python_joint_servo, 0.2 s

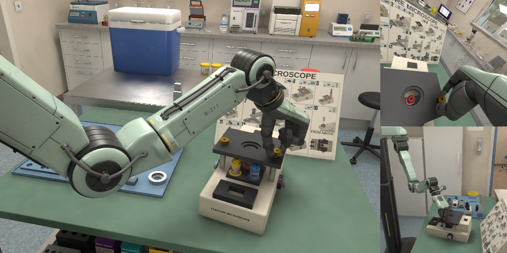R joints 62 32 86 -2 -80 2, 420 -607 170, 1 -1 -100, 43 -90 2, 10, tips 18 35 149, 21 75 150, 8 54 84, -14 50 75. Torso joints 743. Camera -233 -367 561, 89 -2 -45, -1 -100 3
arm.servo_j([1.080, 0.559, 1.495, -0.027, -1.391, 0.043])
arm.gripper.move(0.010)
arm.move_thumb(0.018, 0.035, 0.149)
arm.move_index(0.021, 0.075, 0.150)
arm.move_middle(0.008, 0.054, 0.084)
arm.move_ring(-0.014, 0.050, 0.075)
torso.move(0.743)

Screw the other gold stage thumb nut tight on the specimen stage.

arm.servo_j([1.080, 0.559, 1.495, -0.027, -1.391, 0.044])
arm.gripper.move(0.015)
arm.move_thumb(0.017, 0.032, 0.149)
arm.move_index(0.022, 0.079, 0.150)
arm.move_middle(0.008, 0.053, 0.083)
